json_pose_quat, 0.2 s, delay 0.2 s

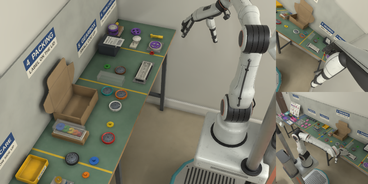R 310 -394 301, 0 0 -100, 100 0 0, 136, tips 21 -15 175, 30 148 177, 6 149 178, -18 150 173, -40 147 146. Base. Camera 133 1057 1380, 23 -65 -72, -95 -33 -1
{"arm": {"position": [0.310, -0.394, 0.301], "rotation": [0.000, -0.707, -0.707, 0.000], "gripper": 0.136, "thumb": [0.021, -0.015, 0.175], "index": [0.030, 0.148, 0.177], "middle": [0.006, 0.149, 0.178], "ring": [-0.018, 0.150, 0.173], "little": [-0.040, 0.147, 0.146]}, "base": [0.000, 0.000, 0.000]}

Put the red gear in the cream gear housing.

{"arm": {"gripper": 0.128, "index": [0.025, 0.148, 0.177], "middle": [0.006, 0.104, 0.166], "ring": [-0.017, 0.113, 0.169], "little": [-0.039, 0.130, 0.151]}}
